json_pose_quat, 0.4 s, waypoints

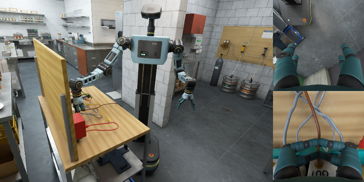R 484 -476 951, -2 3 -100, 77 64 0, 0, tips 19 -6 108, 19 7 109, -19 7 108, -19 -7 107. L 271 340 952, 0 0 -100, 0 100 0, 112, tips 19 66 131, 19 -66 131, -19 -66 131, -19 66 131. Base. Camera 1394 -24 1540, -92 -5 -39, -7 100 5
{"right": {"position": [0.484, -0.476, 0.951], "rotation": [0.018, -0.426, -0.904, -0.011], "gripper": 0.000, "thumb": [0.019, -0.006, 0.108], "index": [0.019, 0.007, 0.109], "middle": [-0.019, 0.007, 0.108], "ring": [-0.019, -0.007, 0.107]}, "left": {"position": [0.271, 0.340, 0.952], "rotation": [0.001, 0.000, -1.000, -0.001], "gripper": 0.112, "thumb": [0.019, 0.066, 0.131], "index": [0.019, -0.066, 0.131], "middle": [-0.019, -0.066, 0.131], "ring": [-0.019, 0.066, 0.131]}, "base": [0.000, 0.000, 0.000]}

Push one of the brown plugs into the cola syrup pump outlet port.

{"right": {"position": [0.485, -0.479, 0.950], "rotation": [0.018, -0.427, -0.904, -0.007], "gripper": 0.029, "thumb": [0.019, -0.023, 0.110], "index": [0.019, 0.026, 0.111], "middle": [-0.019, 0.026, 0.110], "ring": [-0.019, -0.026, 0.110]}, "left": {"position": [0.272, 0.339, 0.952], "rotation": [-0.001, -0.003, -1.000, -0.003]}}
